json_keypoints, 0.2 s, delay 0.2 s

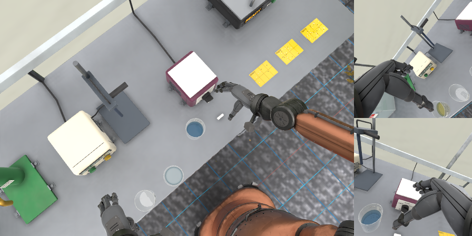R 580 -177 239, 21 44 -87, 96 -27 9, 81, tips 13 -10 103, 18 89 104, 3 90 105, -11 90 102. L 522 237 356, 0 0 -100, -100 0 0, 81, tips 13 10 103, 18 -89 104, 3 -89 105, -11 -90 102. Camera 503 72 1074, 16 -13 -98, -65 -76 -1
{"right": {"points": [554.8, -230.1, 343.1, 531.6, -163.1, 234.0, 628.0, -190.5, 243.1], "thumb": [12.5, -10.4, 103.3], "index": [17.8, 89.0, 104.3], "middle": [3.3, 89.6, 105.3], "ring": [-10.5, 89.9, 102.2]}, "left": {"points": [522.5, 237.3, 476.4, 472.2, 237.3, 356.4, 572.8, 237.3, 356.4], "thumb": [12.6, 10.3, 103.3], "index": [17.8, -89.0, 104.3], "middle": [3.4, -89.5, 105.3], "ring": [-10.6, -90.1, 102.1]}}

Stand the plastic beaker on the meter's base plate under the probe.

{"right": {"points": [531.2, -237.5, 270.2, 526.7, -143.7, 180.2, 617.8, -185.5, 188.2]}, "left": {"points": [522.3, 236.6, 475.8, 472.0, 236.6, 355.8, 572.6, 236.6, 355.9]}}
